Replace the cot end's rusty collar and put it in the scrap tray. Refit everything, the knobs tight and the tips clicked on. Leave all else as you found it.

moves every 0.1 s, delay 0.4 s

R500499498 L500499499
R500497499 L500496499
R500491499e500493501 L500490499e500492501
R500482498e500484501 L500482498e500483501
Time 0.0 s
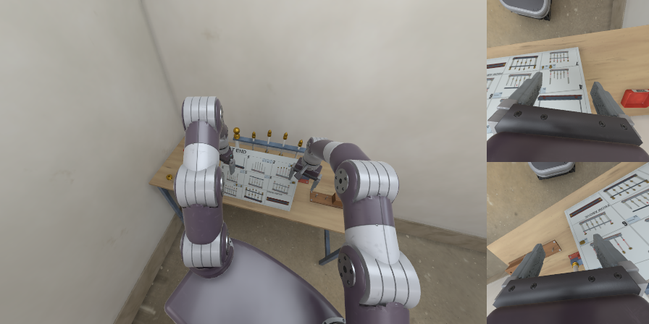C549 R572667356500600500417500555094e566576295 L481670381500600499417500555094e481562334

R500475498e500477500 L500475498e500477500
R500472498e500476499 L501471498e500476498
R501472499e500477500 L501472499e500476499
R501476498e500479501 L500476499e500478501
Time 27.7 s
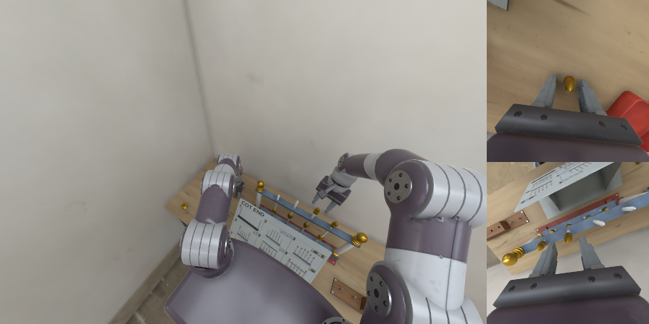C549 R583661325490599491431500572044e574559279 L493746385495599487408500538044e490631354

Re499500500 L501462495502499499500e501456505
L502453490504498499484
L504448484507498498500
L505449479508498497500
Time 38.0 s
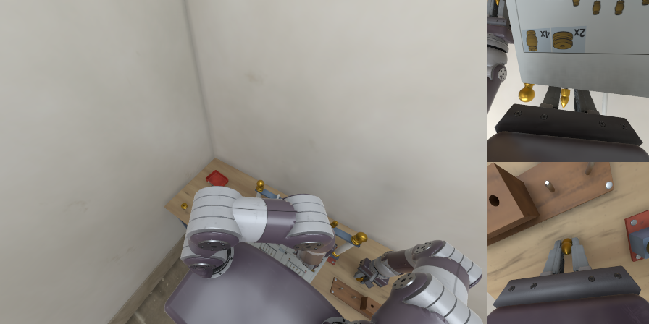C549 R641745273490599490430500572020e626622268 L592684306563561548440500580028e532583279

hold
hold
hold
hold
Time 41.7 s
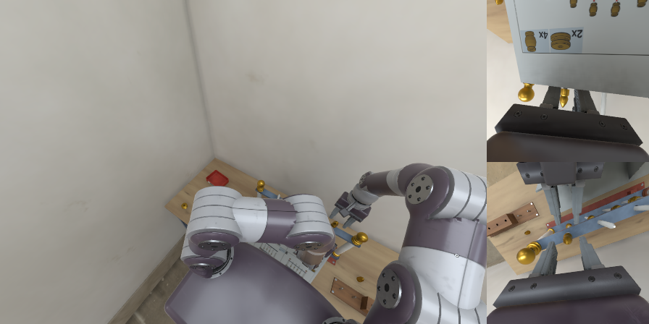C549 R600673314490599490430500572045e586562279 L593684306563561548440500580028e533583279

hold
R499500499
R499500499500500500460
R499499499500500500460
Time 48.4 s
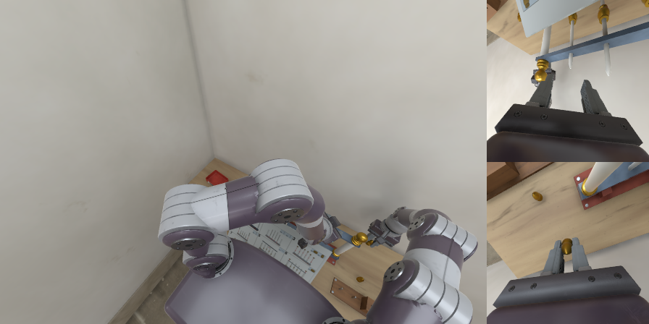C549 R651716303489599490431500572020e620609278 L590663307565570527469492595054e517563285

R505536482500499500500e502524491 L452502542502498519500e498485519
R501523492e497528494 L449502542500499518500e497488520
R499515497 L447502543498499518500e493494520
R499510499 L447501544496499517500
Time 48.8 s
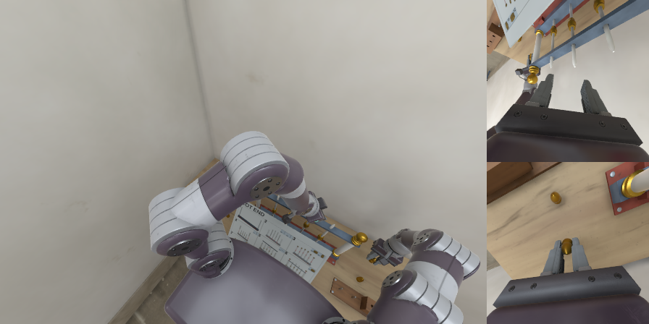C549 R657733288490599490431500573020e627621271 L576658320555580523481485597054e508555291

R499508499500500499524 L448501542494499516500
R499504500 L450501540493499515500
L451502538492499514500
L455509535491500513500
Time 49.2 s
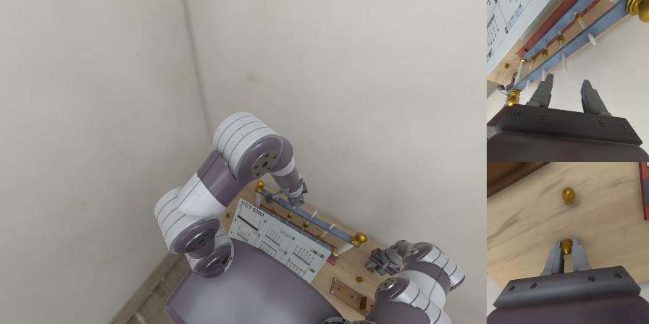C549 R658745283489599490431500572020e627634267 L557659336533591524485480597054e505551297

L461516531490502511500
L473523520491504509500
L485524509494506506500
L494516502497504503500
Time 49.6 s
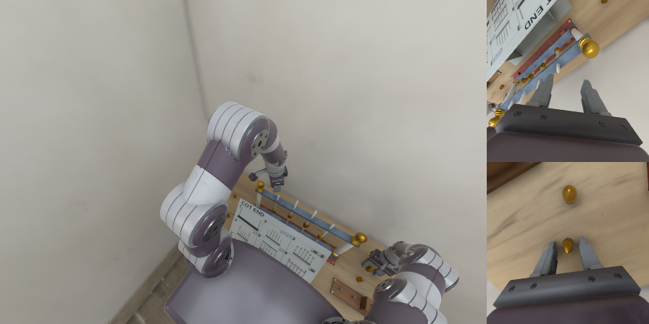C549 R659747283490599490431500572043e627636267 L538660352513598514488488598054e502552308

hold
hold
hold
R498490500500500500511 L499500500500521500500
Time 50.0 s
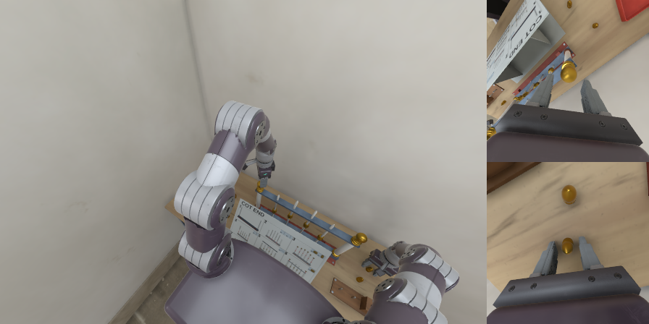C549 R659747283490599490431500572043e627636267 L527669360501600501494499600054e504559320

R498477500 L499500500500543501500
R499462501500502500500 L499499500501553500500
R497453500500506499500 L498499499501553500500
R493448501500511498500 L498499499501552500500
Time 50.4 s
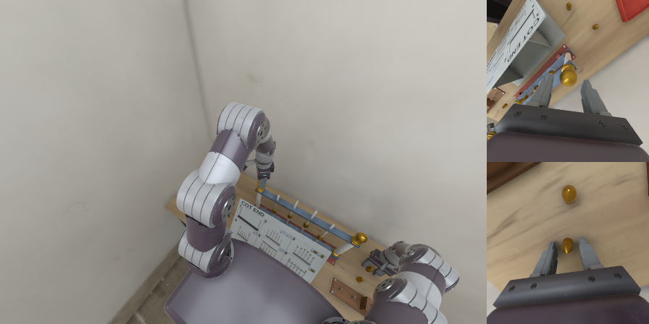C549 R659747283490599490431500572043e627636267 L526670361500600500495500600054e504560322

R489446503499515498500 L498499499500553500500
R487446505499517498500 L499499499500553500500
R487446506500518497500 L499499500500553500500
R486446505500518497500 L499499500501552500500
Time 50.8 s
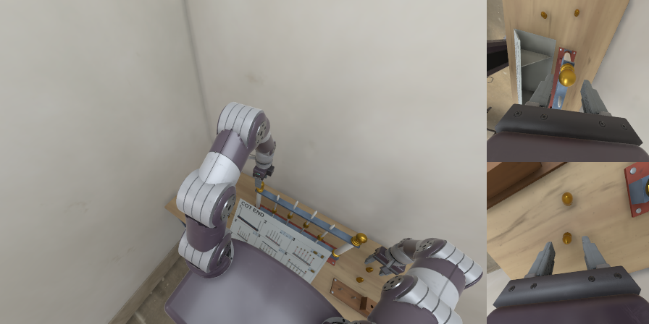C549 R658734283491599491433501575054e628620268 L526670360500600500559500581054e503560321

R486446505500517498500 L499499499501549500500
R486446505500517498500 L499500499501532500500
R486446504500518498500
R486446505500518499500 L499499499500502500500
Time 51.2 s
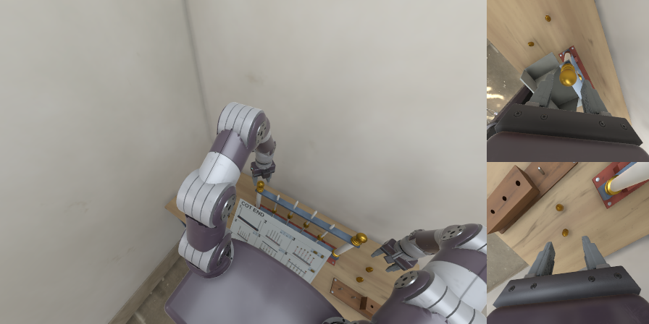C549 R654712285493600493452503588054e625597269 L526670360500600500598500518054e504560321

R486447506501517499500 L499499499
R482448507501516499500
R477452508501515499500
R468462512501512498500
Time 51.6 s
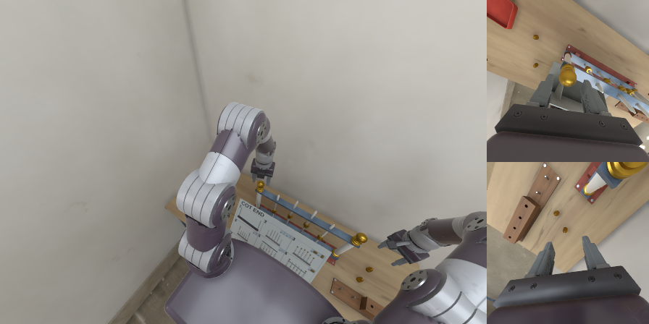C549 R649690287496600495475504597054e617577267 L526670361500600500596500471054e504560321

R460475515501510498500
R457494516501508499500
R459510515501507500500
R467517512501505500500
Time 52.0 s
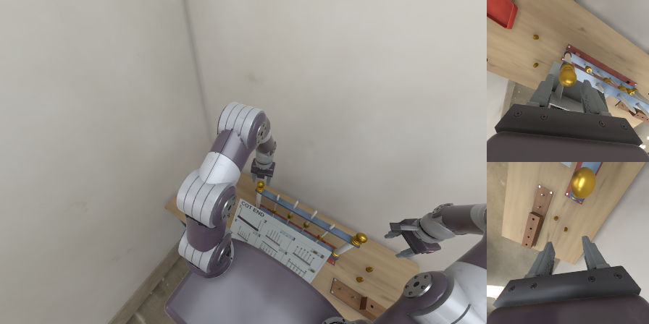C549 R642670290498600497498503600054e606561263 L526670360500600500596500471054e504560321

R477515508501504500500
R487509503
R495503500
hold
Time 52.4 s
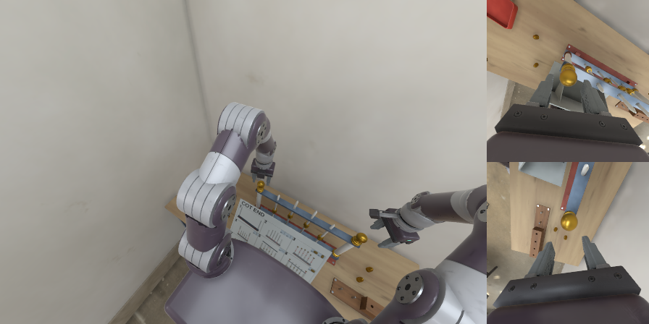C549 R626666297500600499511501599054e596555265 L526670361500600500596500471054e504560321

L499499499
hold
hold
hold
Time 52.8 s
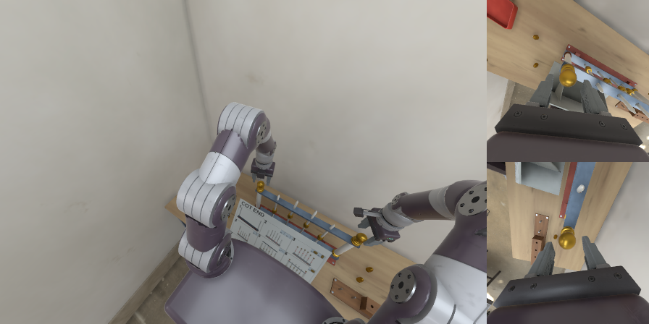C549 R620670299500600499514501599054e594556268 L526670360500600500596500471054e504560321

hold
hold
R500499498 L500499498
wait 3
R500499500500521500500 L500503499
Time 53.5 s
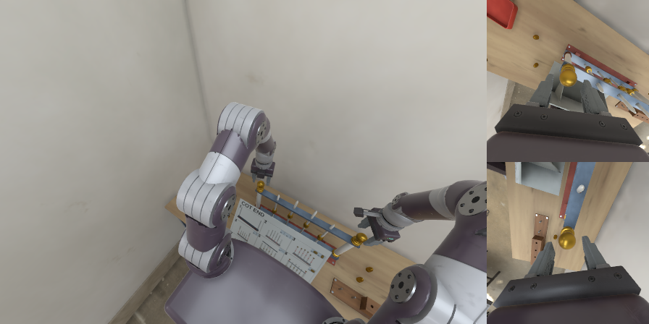C549 R620670299500600499514501599054e594556268 L526670361500600500596500471054e504560321

R499499500500543500500 L500507499
R499500499500553500500 L500509499
R499500499500553499500 L499508499
R500499499500553499500 L499508499
R499499499500552499500 L500508499
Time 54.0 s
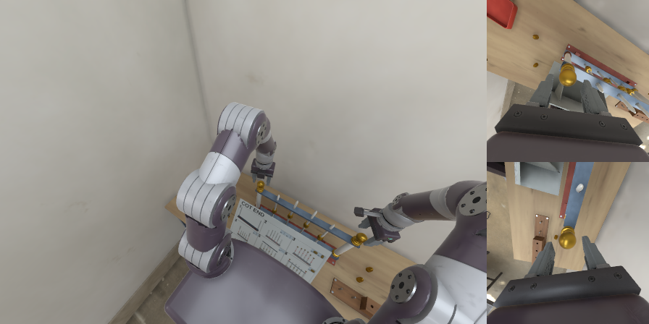C549 R620670299500600500524501597054e594556268 L527671360500600500596500471054e504560321

R499499499500553500500 L500507499
R499499499500553500500 L500506499
R500499499500553500500 L499507499
R500501499500549499500 L499507499
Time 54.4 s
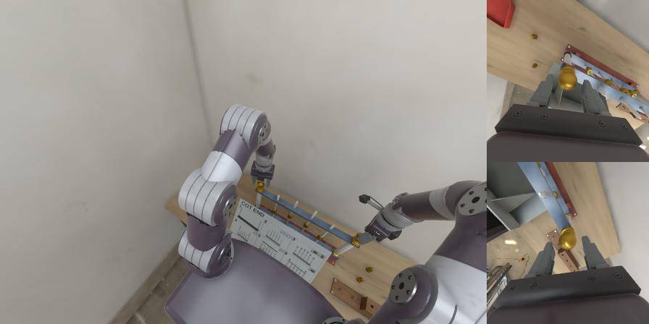C549 R620670299500600500585500553054e594556268 L526675360500600500596500471054e505562323

R500509498500532499500 L499506499
R501518498500513500500 L500504499
R501522498 L500503499
R501520498501500500500 L500502499
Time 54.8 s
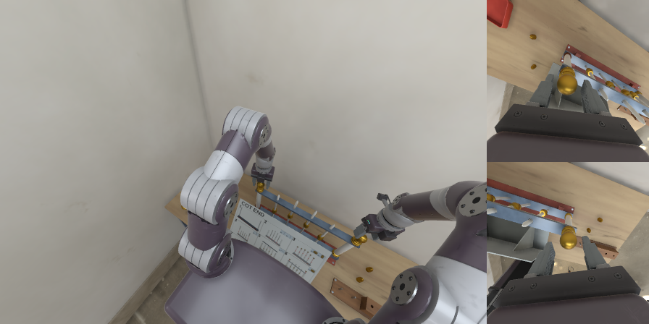C549 R620670299500600500598500480054e594556268 L527678360500600500596500471054e506564324

R500515498 L499502499
R499509498 L499502499
R498504499
hold
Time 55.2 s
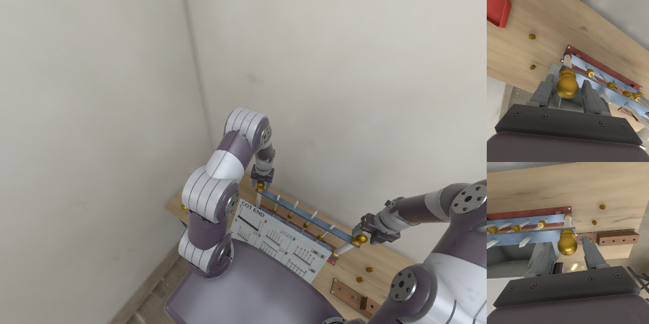C549 R621677299499600500588500453054e597560271 L527680360500600500596500471054e507566325

hold
R500499499500500500460 L499499499500500500460
R500499499500500500460 L499499499500500500460
R500499499500500500460 L500499499500500500463
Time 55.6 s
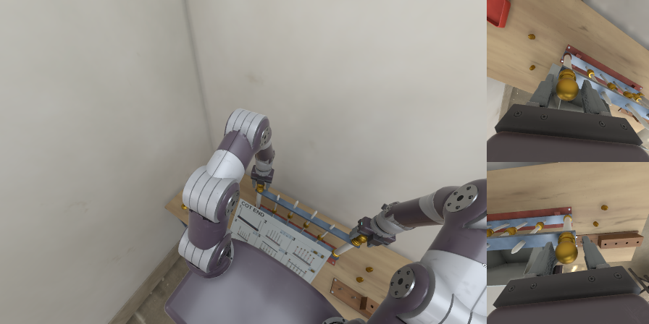C549 R621682299500600501588501453054e599563273 L527681360500600500596500471054e507566326

R501499498500500500490
R501499498500500500490
R501499499500500500490
hold
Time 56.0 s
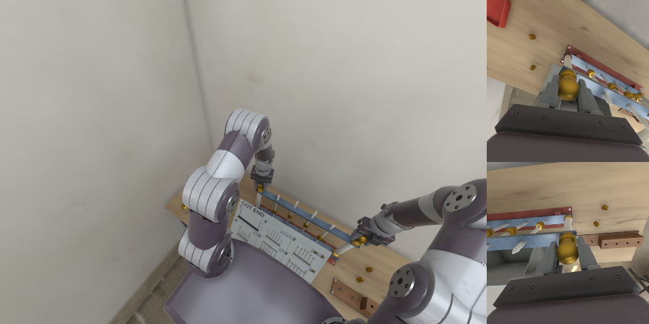C549 R621682299500600500588501453036e599563272 L527681360500600500596500471035e507566326

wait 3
R501499498500477499500 L500499499500477500500
R501499498500454499500 L500499499500454500500
R501499498500443500500 L500499499500443500500
R501499498500441500500 L500499499500442499500
R501499498500441500500 L500499499500442499500
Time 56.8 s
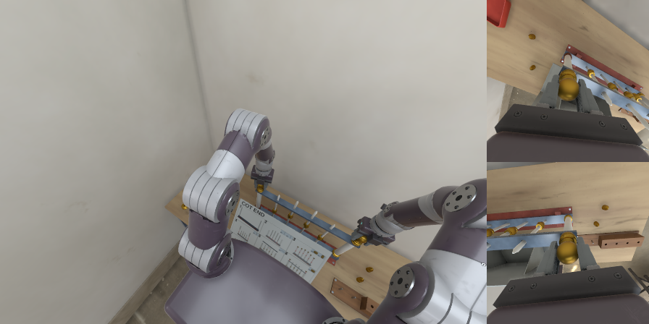C549 R621682299500600500589501455036e599563273 L527681360500600500596500474035e507566326

R501499498501441500500 L499499499500442499500
R501499498501441500500 L499499499500442499500
R501499498500442500500 L499499498500442499500
R502499498500442499500 L499499498500442500500
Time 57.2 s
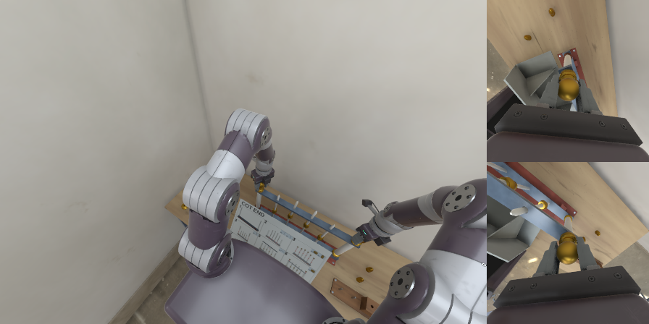C549 R620682299500600500594500534036e599563273 L527681360500600500585500552035e507566326

R502499498501441500500 L499499498499442500500
R501499499501441500500 L498499497499442500500
R501499499501441500500 L498499497499442500500
R501499499501441499500 L499499497499441500500
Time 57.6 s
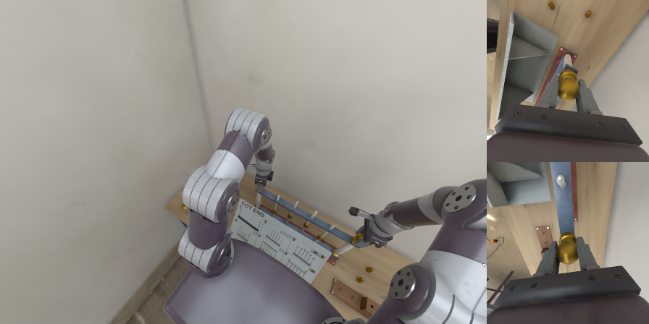C549 R620682298500600500539500592036e598563272 L527681360500600500519500598035e507566326

R501499499501441500500 L499499496499442499500
R501499499501441500500 L499499496499442499500
R501499499501442500500 L499499496499442499500
R501499499501442500500 L499499496499442499500
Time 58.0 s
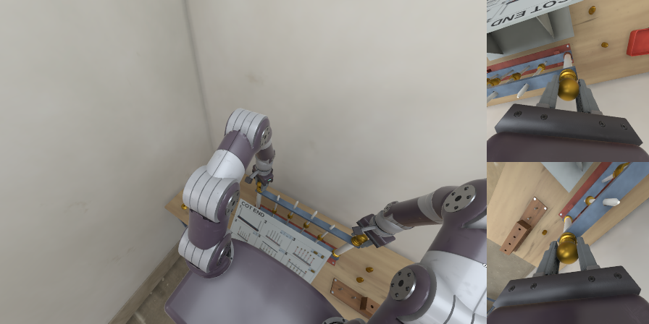C549 R620682298500600500457500590036e598563272 L527681360500600501440499580035e507566326

R501499499501442501500 L500499496499442499500
R501499499501442501500 L500499496499442499500
R501499499501441501500 L500499496499442499500
R501499499500441501500 L501499496500442499500
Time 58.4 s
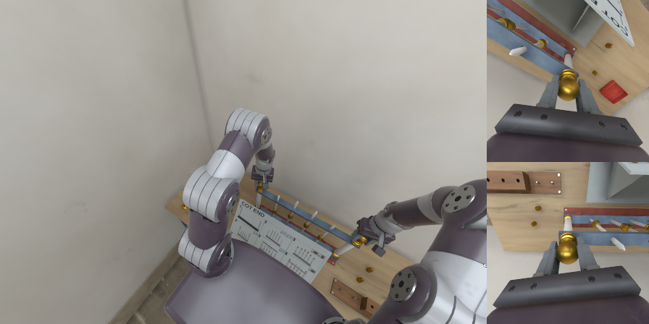C549 R620681298500600500404501528036e598563272 L527681361500600501400500509035e507566326

R501499499500442501500 L501499496500442499500
R501499499500442501500 L501499496500442499500
R501499499500442501500 L501499497500442499500
R501499499500442500500 L501499497500442500500
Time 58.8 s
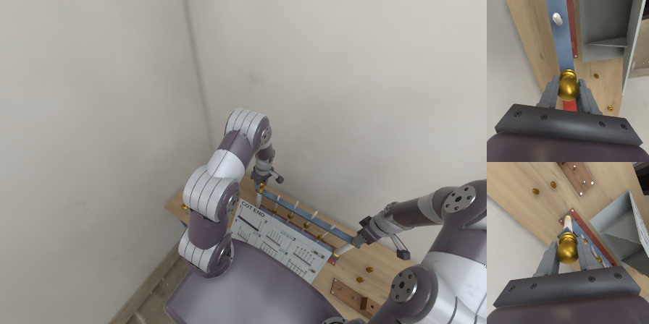C549 R621681298501600500415501447036e598563272 L527681361500600500427500432035e507566326

R501499499500442500500 L501499497500442500500
R501499499500441500500 L501499497500442500500
R501499498500445500500 L501499498500446499500
R501499498500465500500 L501499498500465499500
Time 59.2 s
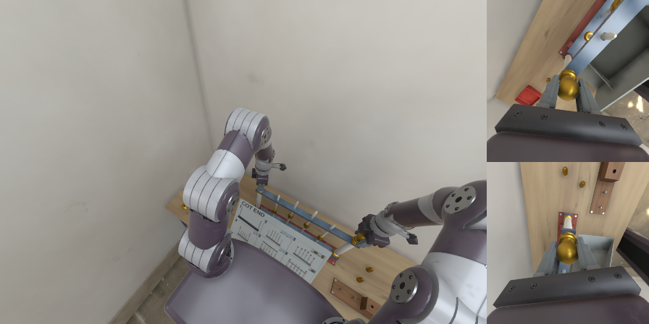C549 R621681299500600501481501402036e598563272 L527681360500600500502500400035e507566326

R501499498500487500500
hold
R501499498500500500500
hold
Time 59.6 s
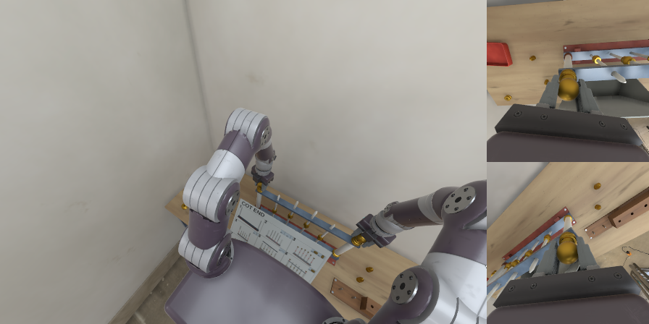C549 R621681299500600500557500418036e598564272 L527681360500600500571500430035e507566326

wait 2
R501499499500501500511 L501499498499499500512
hold
L501499499500500499500
hold
R499499498500513500500 L499499499500513500500
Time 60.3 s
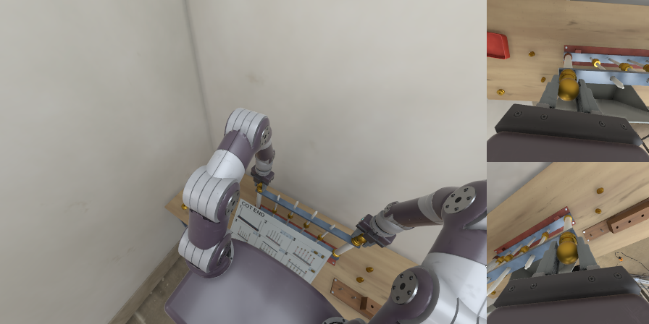C549 R621681299500600500561500421036e598564272 L527681360500600500575501434035e507566326

R499499499500535500500 L498499499500535500500
R499499499500551500500 L499499499500551500500
R499499499500557500500 L500500499500557500500
R499499499500558500500 L500500499500558500500
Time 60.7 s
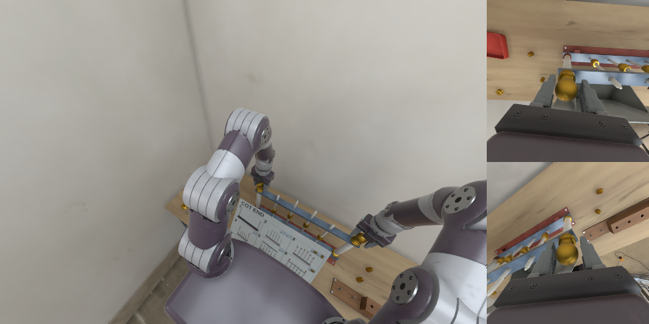C549 R621681299500600500561500421047e598564272 L527681360500600500575500434047e507566326

R499500499499558500500 L499499499501558500500
R499500499499558500500 L499499499501558500500
R499499499500558500500 L499499499500558500500
R500499499500558500500 L500499499500558500500
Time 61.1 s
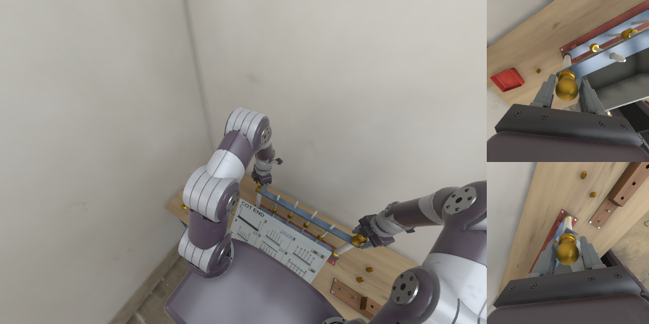C549 R621681299500600501502501400047e598563272 L527681360500600500522500402047e507566326

R500499499500558500500 L500499499500558500500
R500499499500558500500 L499499499500558500500
R499499500500558500500 L499499499500558500500
R499499499500558500500 L499499499501558500500
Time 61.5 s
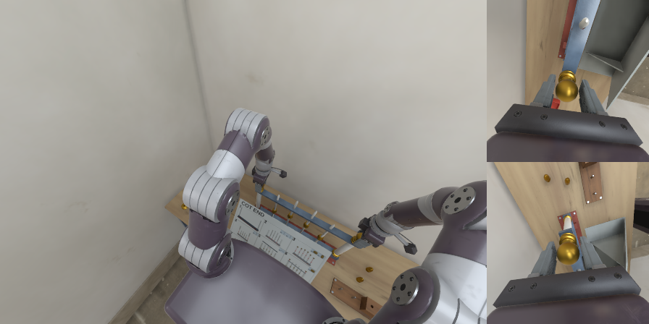C549 R621681299500600500427500432047e598564272 L527681360500600500442500419047e507566326

R499499499500558500500 L499500499501558500500
R500499499500558500500 L499500499500558501500
R500499500500557500500 L500499499500557501500
R499499499500558500500 L500499500500558500500
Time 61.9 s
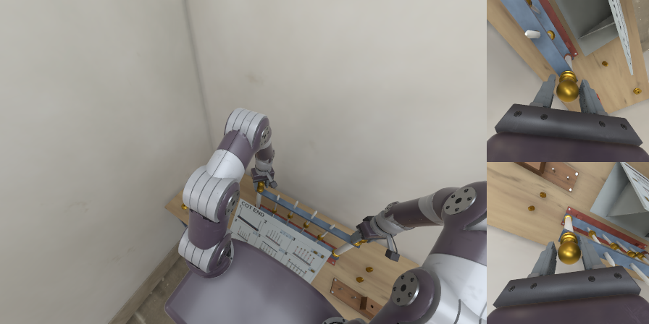C549 R621681299500600500400500508047e598564272 L527681360500600500401500489047e507566326

R499499499500558500500 L499499500500558500500
R499499499500558500500 L499499499501558500500
R499500499500558500500 L499499499501558500500
R499500499500558500500 L500499499500558500500
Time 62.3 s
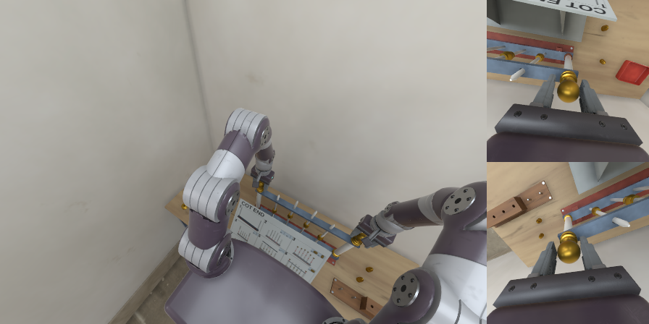C549 R621681299500600500439500579047e598564272 L527681360500600500425500566047e507566326

R500499499500558500500 L500499499500558500500
R500499499500558500500 L499499499501558500500
R499499499500558500500 L499500499501558500500
R499499499500558500500 L499499499500558500500
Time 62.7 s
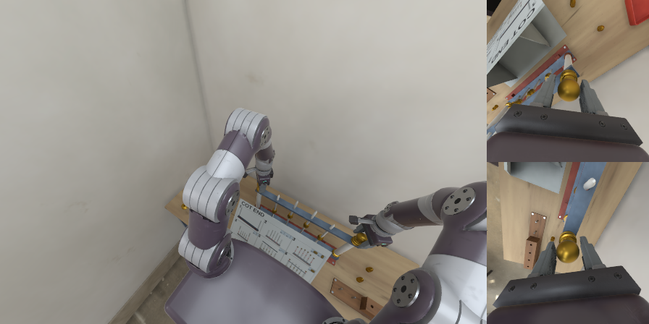C549 R621681299500600500518500598047e598564272 L527681360500600500499500600047e507566326

R500499500500558500500 L499499499500558500500
R500499500500558500500 L499499499501558500500
R499499499500558499500 L500500499501558500500
R499499499500546499500 L500499499500546500500
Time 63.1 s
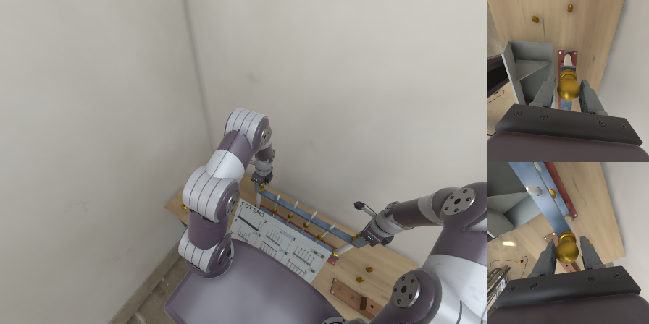C549 R621681298500600500585500552047e598564271 L527681360500600500573500568047e507566326

R499500499500523500500 L499499499500523500500
hold
hold
R500499499500500500460 L500499499500500500460
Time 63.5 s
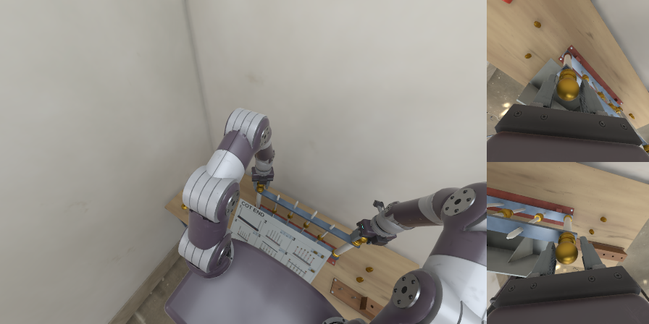C549 R621681299500600500596500471047e597564271 L527681360500600500600500491047e507566326

R499499499500500500460 L500499499500500500460
R499499499500500500460 L500499499500500500464
R501499498500500500490
R501499498500487500490 L500499499500487500500
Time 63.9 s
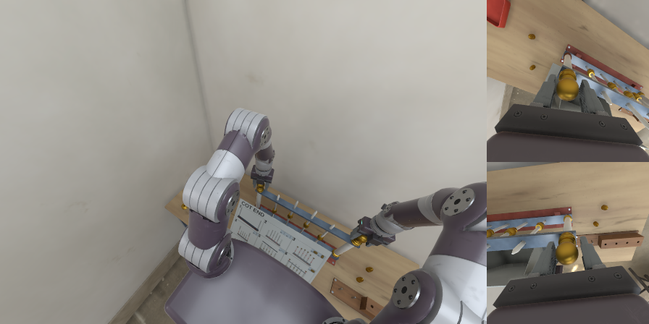C549 R621682299500600500588500453047e598564271 L527681360500600500596500471047e507566326

R501499498500465500490 L500499499500465500500
R501499498500448500500 L500499499500449500500
R501499498500442500500 L500499499500443500500
R501499498501442500500 L500499499500442500500
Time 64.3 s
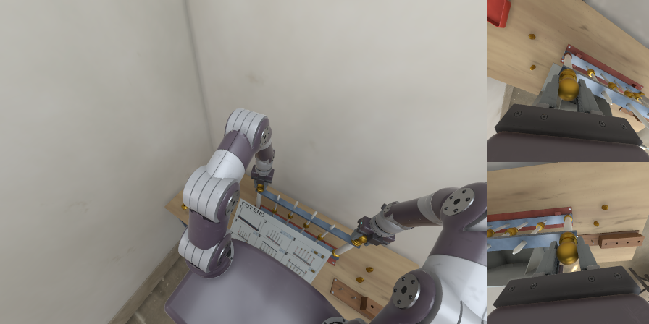C549 R621681299500600500588500452036e598564271 L527681360500600500596500470035e507566326

R501499498501441500500 L499499499500441499500
R501499498500441500500 L499499499500441499500
R502499498500441500500 L499499499500441499500
R502499498500441500500 L499499498500442500500
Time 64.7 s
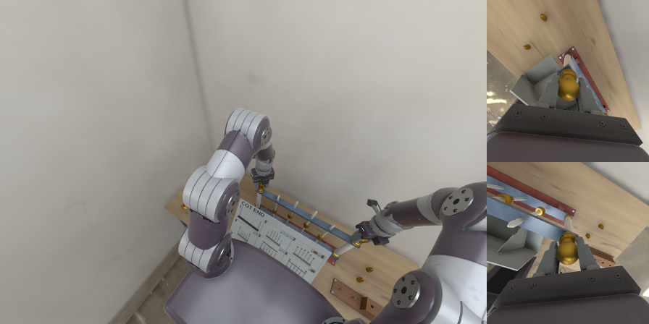C549 R620681299500600500599500513036e598564271 L527681360500600500595500532035e507566326

R502499498501441500500 L498499498500442500500
R502499498501441500500 L498499498500441500500
R502499499501441500500 L498499497500441500500
R502499499501441499500 L498499497500441500500
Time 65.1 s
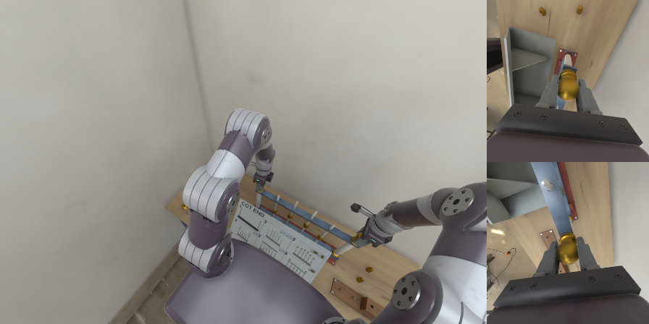C549 R620681299500600500557500582036e597564271 L527681360500600500539500592035e507566326

R502499499501441500500 L498499497499442500500
R502499499501442500500 L499499496499442500500
R502499499501441500500 L499499496499441499500
R501499499501441500500 L499499496499442499500
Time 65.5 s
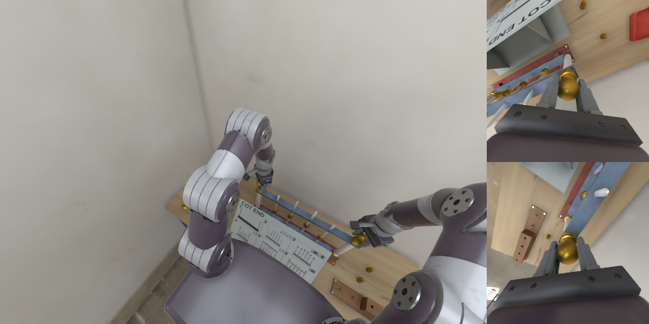C549 R620681298499600500477500597036e597564271 L527681360500600500458500591035e507566325

R501499499501441501500 L499499495499442499500
R501499499501442501500 L500499495499442499500
R501499499501442501500 L500499495499441499500
R501499499501442501500 L501499496499442499500
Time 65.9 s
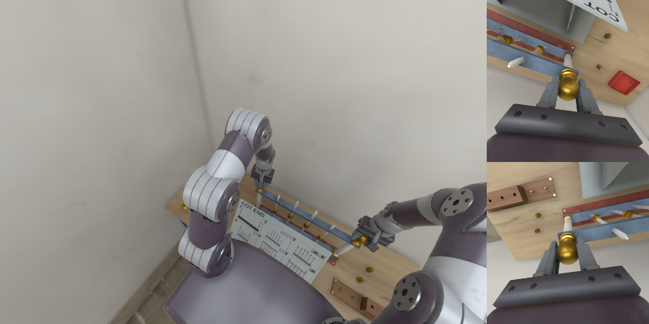C549 R621681298500600499412500548036e597564271 L527681361500600501404500530035e507566325

R501499499500441501500 L501499496499442499500
R501499499500442501500 L501499496500441499500
R501499499500442500500 L501499496500441499500
R501499499500442500500 L502499497500442499500
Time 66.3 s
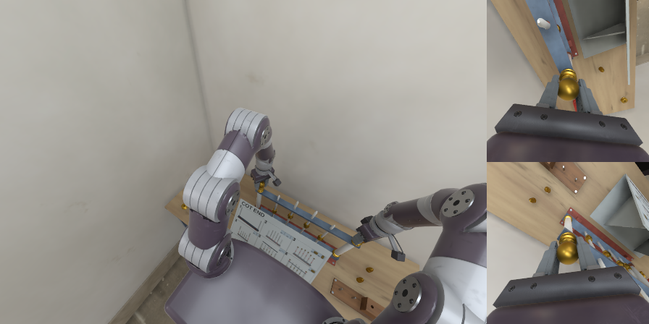C549 R621681298501600500406501467036e597564270 L527681360499600500414500449035e508566325

R501499499500442500500 L502499497500442499500
R501499499500442500500 L502499497500441500500
R501499499500441500500 L502499498500441500500
R501499498500454500500 L501499498500454500500
